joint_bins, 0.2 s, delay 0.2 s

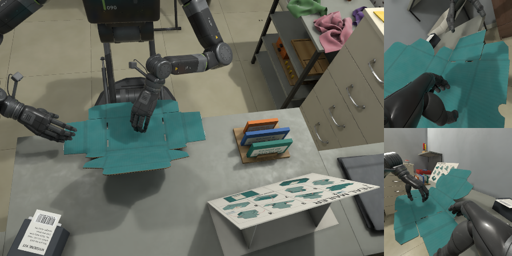R joints 38 60 -37 90 122 -57 -31, 473 -242 873, -17 59 -79, 75 59 28, 96, tips 15 -12 123, 21 106 124, 4 106 125, -13 107 122, -28 104 102. L joints 46 28 -55 115 33 -77 24, 456 32 828, 8 3 -100, -77 63 -5, 58, tips 15 -15 125, 21 -85 126, 4 -90 125, -12 -91 122, -28 -93 108. Torso joints 255. Base. Camera 1074 31 1800, -49 16 -86, 16 98 9

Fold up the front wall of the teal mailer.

95 144 145 152 135 152 94 255 128 128 128 128 128 128 128 128 128 128 128 128 128 128 128 135 132 127 116 156 140 91 192 128 128 128 128 128 128 128 128 128 128 128 128 128 128 128 128 128 128 128
